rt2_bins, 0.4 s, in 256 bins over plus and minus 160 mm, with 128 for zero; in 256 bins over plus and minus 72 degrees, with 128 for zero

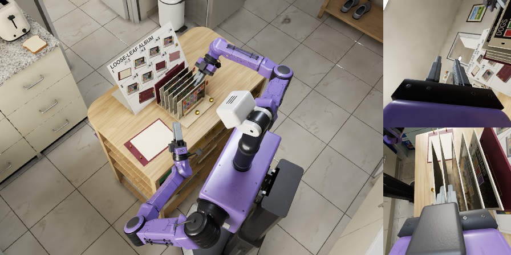R 439 -422 145, 18 74 -65, 97 -24 0, 7. L 382 -129 212, 49 -63 60, 48 -39 -79, 30. Base. Camera 18 495 1453, 21 -45 -87, -88 -47 3

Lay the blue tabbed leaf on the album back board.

0 127 129 192 128 128 128 255 119 122 112 124 123 137 175 128 128 128
